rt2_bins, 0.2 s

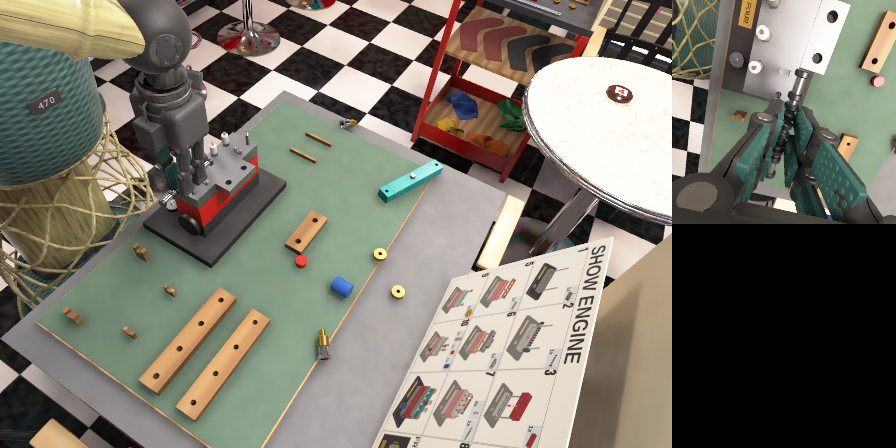R 563 1 203, 0 -1 -100, 100 7 0, 12. Base. Camera 970 -282 724, -27 54 -80, 82 56 10

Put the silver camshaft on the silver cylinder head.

0 120 166 131 128 128 128 255 128 128 128
